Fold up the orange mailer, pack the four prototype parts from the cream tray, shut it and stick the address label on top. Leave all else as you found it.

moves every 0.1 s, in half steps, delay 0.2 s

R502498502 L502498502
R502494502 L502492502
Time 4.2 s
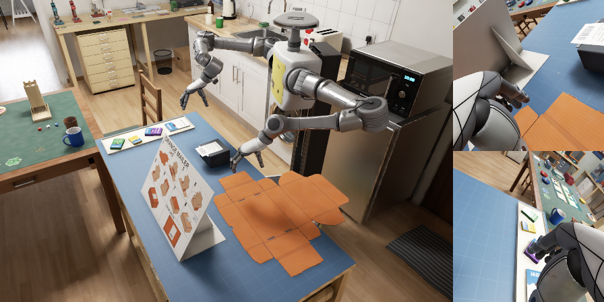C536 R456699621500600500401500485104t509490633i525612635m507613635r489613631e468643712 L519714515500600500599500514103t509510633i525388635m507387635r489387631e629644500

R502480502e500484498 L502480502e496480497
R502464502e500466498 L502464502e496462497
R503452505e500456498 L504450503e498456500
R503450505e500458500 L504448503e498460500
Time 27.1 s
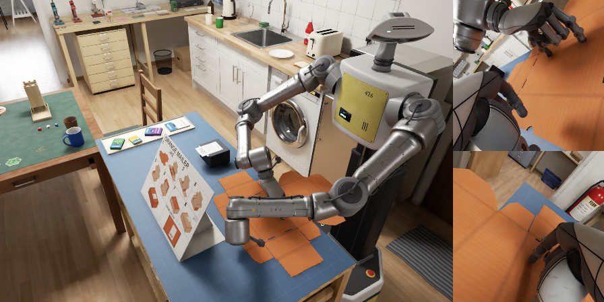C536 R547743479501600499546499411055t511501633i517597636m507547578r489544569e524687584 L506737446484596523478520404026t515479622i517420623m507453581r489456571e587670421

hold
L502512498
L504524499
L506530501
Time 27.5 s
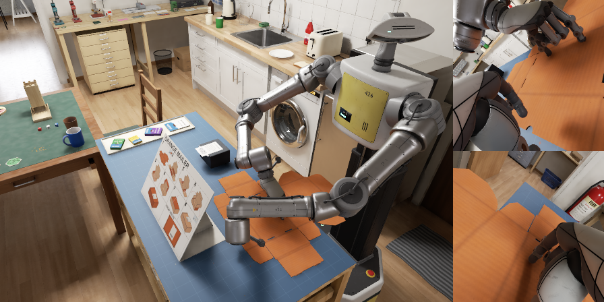C536 R547743479501600499546499411055t511501633i517597636m507547578r489544569e524687584 L506738446483596523479519404026t515479622i517420623m507453581r489456571e587670421

L504528501
L504524501
L506520501
L508512501e502502498
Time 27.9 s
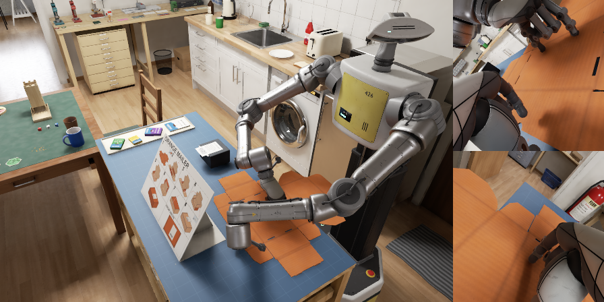C536 R547743479501600499546499411055t511501633i517597636m507547578r489544569e524687584 L507744446483596523479519404026t515479622i517420623m507453581r489456571e587673424

L513506504e511502486
L517504507
L519502507
L514498502t500500501
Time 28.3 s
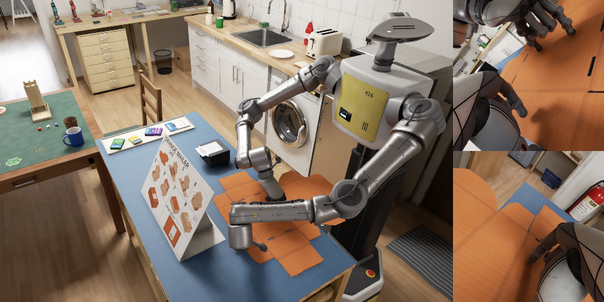C536 R547743479501600499546499411055t511502633i517597636m507547578r489544569e524687584 L509745447483596522479518404026t515479622i517420623m507453581r489456571e588673422

L510494500
L509484497507498495500t501495499
L507474497511498494500
L508466499516496493500t501492498
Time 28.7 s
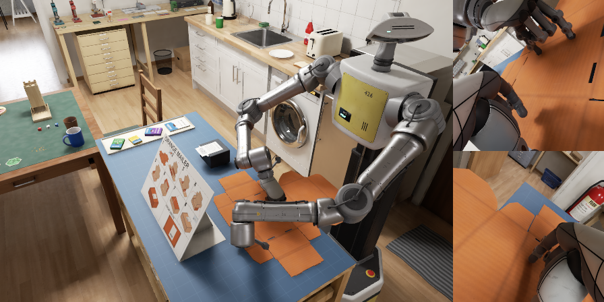C536 R547743479501600499546499411054t511502633i517598636m507547578r489544569e524687584 L510744448483596523478519404031t514484623i517420623m507453581r489456571e591674419

L514462501522494490500t502491498
L520458504528488489500t502489498
L524458504528482491500t500498500
L531462510522480492500t500502500
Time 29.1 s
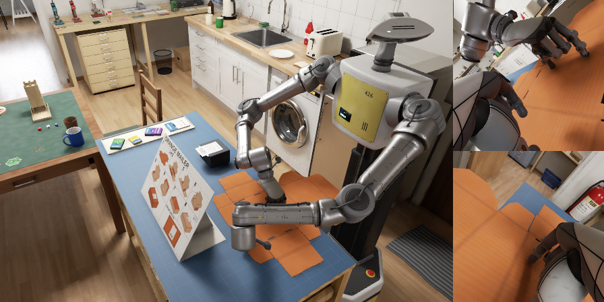C536 R547743479501600499546499411055t511502633i517598636m507547578r489544569e524687584 L512736449488593535483533407024t515477622i517420623m507453581r489456571e592673418

L538466517514480492500e568514447
L545480522509478494500t500502500e577516447
L550494525507478495500e581522456
L550508525507478495500e577524465
